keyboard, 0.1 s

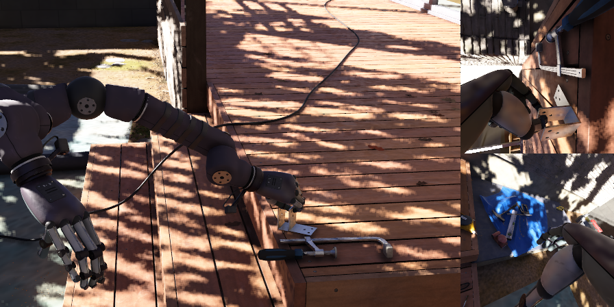R -261 547 1026, 0 100 0, 79 0 -61, 114, tips 15 -24 137, 21 109 141, 4 109 141, -13 110 136, -28 111 118. L 167 729 1672, 41 66 63, -88 12 45, 0, tips 15 -33 139, 16 -46 139, 7 -35 75, -9 -32 66, -22 -32 59. Camera 942, 0 33 95, 100 -1 0

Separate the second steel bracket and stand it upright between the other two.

L> d2 r4 middle 0 0 -1
